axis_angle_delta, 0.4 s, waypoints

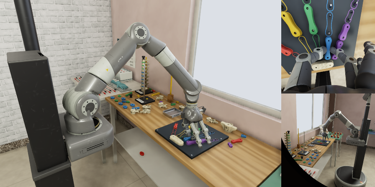R 605 -142 42, -1 -10 -99, -19 -98 10, 8, tips 0 -16 176, 30 113 166, 0 15 178, -30 113 166. Base. Camera -127 -684 644, 53 76 -37, 82 -58 0

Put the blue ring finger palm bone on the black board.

position: 0.0 0.0 -0.2; rotation: 0.42 -0.75 -0.50 0.1; gripper: 0.0; thumb: 0.0 0.3 -0.1; index: 0.0 0.0 0.0; middle: 0.0 -0.5 -0.2; ring: 0.0 0.1 -0.1
base: 0.0 0.0 0.0
